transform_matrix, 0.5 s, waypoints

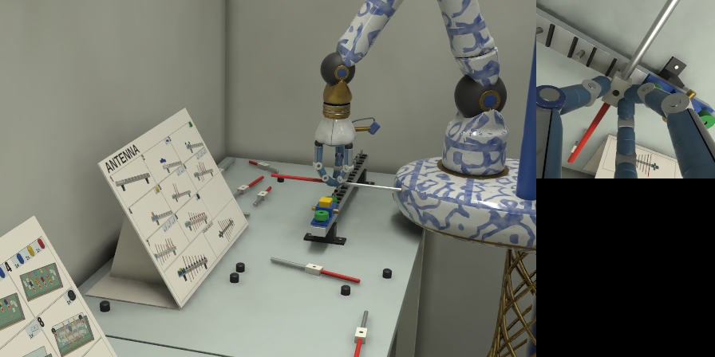R 353 131 115, -1 -2 -100, 0 100 -2, 9, tips 0 -25 146, 6 4 146, -5 4 145. Base. Camera 26 1834 713, 26 -91 -33, -96 -28 2
matrix: -1.000 0.004 -0.011 0.353 0.004 1.000 -0.019 0.131 0.011 -0.019 -1.000 0.115; gripper: 0.009; thumb: 0.000 -0.025 0.146; index: 0.006 0.004 0.146; middle: -0.005 0.004 0.145
base: 0.000 0.000 0.000

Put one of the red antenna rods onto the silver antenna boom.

matrix: -1.000 0.003 -0.007 0.353 0.003 0.999 -0.034 0.131 0.007 -0.034 -0.999 0.085; thumb: 0.000 -0.009 0.139; index: -0.012 -0.008 0.132; middle: 0.012 -0.007 0.132
